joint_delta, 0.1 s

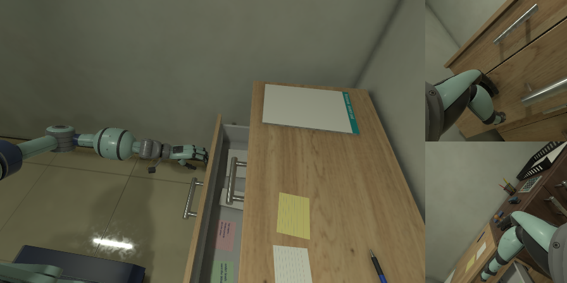R joints 44 15 -22 135 14 -88 114, 544 -66 920, 56 82 -11, 81 -57 -10, 96, tips 15 -12 123, 21 106 124, 4 106 125, -13 107 122. L joints -9 57 5 92 -158 19 -142, 559 575 553, 55 12 -83, -81 -18 -56, 45, tips 15 -17 124, 21 -77 125, 4 -77 125, -12 -78 122. Torso joints 93. Camera 709 25 1352, -11 65 -76, 99 15 -1

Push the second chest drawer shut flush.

R500500499497500502499500 L565489456464496502491499t500500500i500501500m500500500r500500500
